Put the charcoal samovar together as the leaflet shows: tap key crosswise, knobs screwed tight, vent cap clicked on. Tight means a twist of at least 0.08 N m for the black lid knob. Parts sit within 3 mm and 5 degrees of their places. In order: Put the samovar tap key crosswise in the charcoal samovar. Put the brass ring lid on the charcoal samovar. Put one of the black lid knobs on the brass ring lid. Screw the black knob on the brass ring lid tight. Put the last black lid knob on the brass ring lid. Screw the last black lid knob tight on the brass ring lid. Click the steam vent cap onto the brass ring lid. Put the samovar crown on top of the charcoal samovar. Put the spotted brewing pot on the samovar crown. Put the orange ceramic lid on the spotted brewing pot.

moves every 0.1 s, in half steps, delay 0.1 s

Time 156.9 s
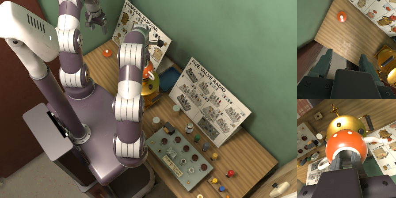C563 R488783445500600500464500593025e483690386 L429793506500600500590500456066e424688455

R499510498
R501506498
hold
hold
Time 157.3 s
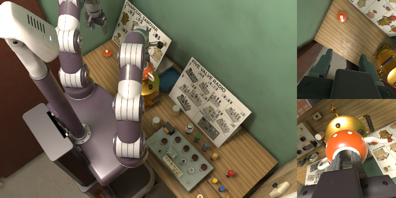C563 R488785445500600500464500593025e483691387 L429793506500600500590500456066e424688455

hold
R499498496
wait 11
R499498498
hold
R499498498500500500490
R499498498500500500490
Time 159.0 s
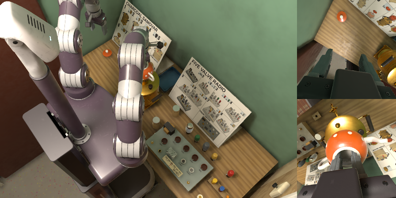C563 R488785445500600500464500593022e483691387 L429793506500600500590500456066e424688455

R499498498500500500493
hold
hold
hold
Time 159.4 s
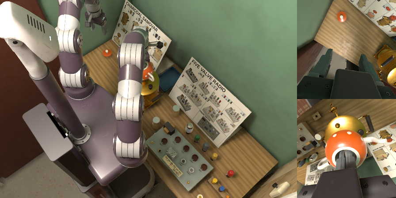C563 R487785445500600500464500593005e483691387 L429793506500600500590500456066e424688455

R499494496 L499502498
R499468496 L498526506500496500500
R504446489502504501500 L497554518500492500500
R516450455500524500500 L496582528500488500500
R529472419500546500525 L496598532502484501500
